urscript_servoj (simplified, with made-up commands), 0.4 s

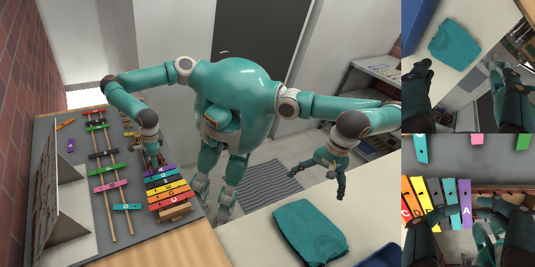R joints 83 60 -59 115 -93 94 20, 431 -159 923, 1 1 -100, -61 -79 -1, 27, tips 0 -22 130, 12 22 131, -12 22 131. L joints 14 107 23 115 -66 101 -55, 339 402 1080, 0 0 -100, 0 -100 0, 126, tips 0 75 145, 12 -74 147, -12 -74 147. Torso joints 453. Base. Camera 929 256 1646, -70 -31 -65, -46 89 8
right: servoj([1.4513, 1.0497, -1.0323, 2.0089, -1.6300, 1.6411, 0.3448])
right: rq_move(201)
right: set_thumb([0.000, -0.022, 0.130])
right: set_index([0.012, 0.022, 0.131])
right: set_middle([-0.012, 0.022, 0.131])
left: servoj([0.2441, 1.8608, 0.4046, 2.0082, -1.1567, 1.7661, -0.9568])
left: rq_move(0)
left: set_thumb([0.000, 0.075, 0.145])
left: set_index([0.012, -0.074, 0.147])
left: set_middle([-0.012, -0.074, 0.147])
set_torso([0.453])
set_base([0.000, 0.000, 0.0000])

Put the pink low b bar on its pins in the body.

right: servoj([1.4127, 1.1134, -1.0245, 1.7739, -1.6422, 1.5996, 0.0427])
right: set_thumb([0.000, -0.023, 0.130])
right: set_index([0.012, 0.021, 0.131])
right: set_middle([-0.012, 0.021, 0.131])
left: servoj([0.2442, 1.8602, 0.4051, 2.0080, -1.1570, 1.7670, -0.9569])
